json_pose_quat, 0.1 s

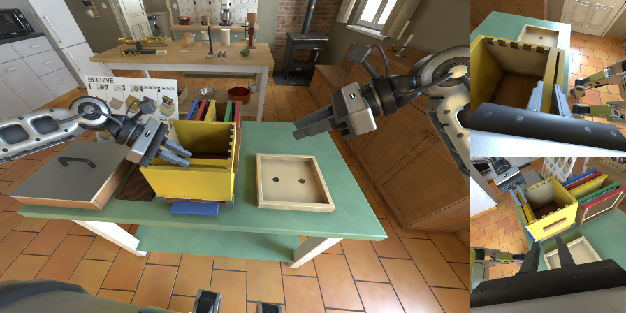R 436 -90 300, 13 75 -64, 99 -17 0, 32. L 387 191 205, 14 -74 -65, -99 -10 -10, 20. Base. Head 9 46. Camera 120 13 515, 69 11 -72, 15 -99 0
{"right": {"position": [0.436, -0.090, 0.300], "rotation": [0.273, -0.695, -0.583, -0.322], "gripper": 0.032}, "left": {"position": [0.387, 0.191, 0.205], "rotation": [0.245, 0.661, -0.625, 0.336], "gripper": 0.020}, "base": [0.000, 0.000, 0.000], "head": [0.156, 0.802]}

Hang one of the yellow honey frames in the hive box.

{"right": {"position": [0.435, -0.090, 0.300]}, "left": {"position": [0.389, 0.191, 0.205], "rotation": [0.270, 0.671, -0.614, 0.316], "gripper": 0.000}, "head": [0.153, 0.802]}
